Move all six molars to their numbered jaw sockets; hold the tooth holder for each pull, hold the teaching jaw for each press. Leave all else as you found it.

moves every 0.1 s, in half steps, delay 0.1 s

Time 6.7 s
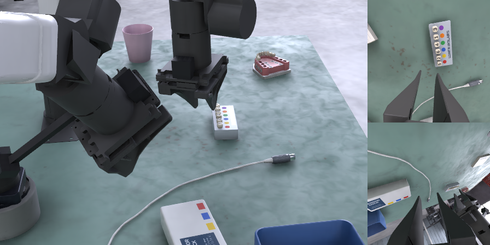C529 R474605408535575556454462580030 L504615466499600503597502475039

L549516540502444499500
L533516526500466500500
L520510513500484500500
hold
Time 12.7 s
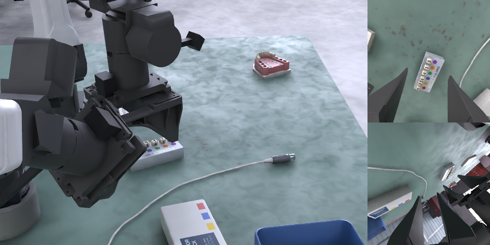C529 R469609402538560570446453570030 L485618453499600502560502420075

L539490554499436498500
L544492562497426499500
L546494570497420499500
L551494574497414499500
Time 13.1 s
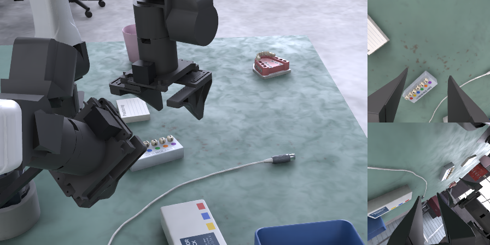C529 R469609402538560570446453570030 L493616465500600501591500458075

L554494575497412499500
L556494578497408499500
L555496584497406499500
L556496585497404499500
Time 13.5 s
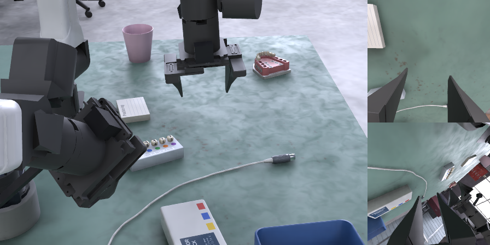C529 R469609402538560570446453570030 L503615481501600500598499518075

L560496588497400499500
L561496589499400498500
L558498589499402498500
L555502588497406499500
